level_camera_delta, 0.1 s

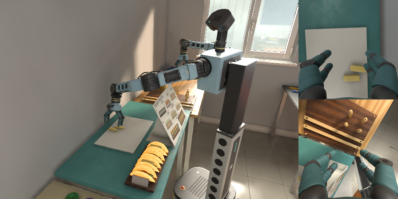R 287 481 1675, 0 100 0, 100 0 8, 53, tips 19 -35 131, 19 35 131, -19 35 131, -19 -35 131. L -225 680 1115, -11 94 -31, -93 1 37, 80, tips 19 48 131, 19 -48 131, -19 -48 131, -19 48 131. Base. Camera 1629, 0 42 91, 100 -1 0

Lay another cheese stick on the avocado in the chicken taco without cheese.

R500500500500500500501t500500500i500500500m500500500r500500500 L474506550496510503499t500499500i500500500m500500500r500499500 B500500500
